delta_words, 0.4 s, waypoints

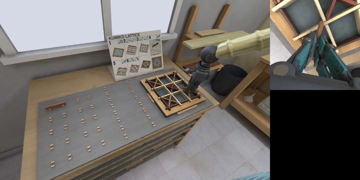R 387 522 542, 0 100 0, 30 0 95, 7. Base. Camera 621, 6 72 69, 100 -8 0

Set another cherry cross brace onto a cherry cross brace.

R right 16 down 14 away 10 cw 1 close 7 B500500500
